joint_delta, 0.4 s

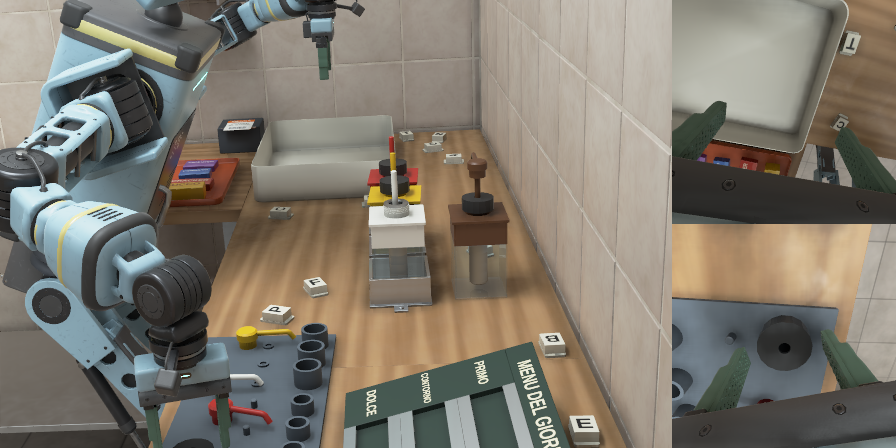R joints 130 105 -119 71 -89 76 -138, 237 -767 42, 0 1 -100, -97 -25 0, 72. L joints 124 78 -74 117 104 -111 41, 383 404 291, 0 0 -100, -2 -100 0, 110. Torso joints 424. Base. Camera 481 -1792 684, -4 94 -33, 100 2 -6

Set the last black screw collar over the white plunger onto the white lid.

R525493444487510469495500 B500500500
